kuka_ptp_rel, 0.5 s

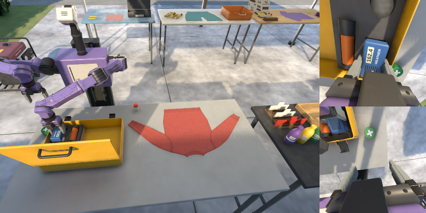R joints 169 81 35 141 -24 -121 98, 311 -270 222, 0 0 -100, 0 -100 0, 94. L joints 108 -18 63 58 -31 -88 90, 480 -157 97, 0 1 -100, -4 -100 -1, 58. Torso joints 702. Base. Camera 1239 352 999, -70 12 -70, 14 99 3

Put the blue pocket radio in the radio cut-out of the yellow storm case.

L: PTP_REL {A1 -1.05, A2 -0.46, A3 -0.93, A4 -0.38, A5 -0.72, A6 1.27, A7 -0.54}
L: GRIP(51.6)
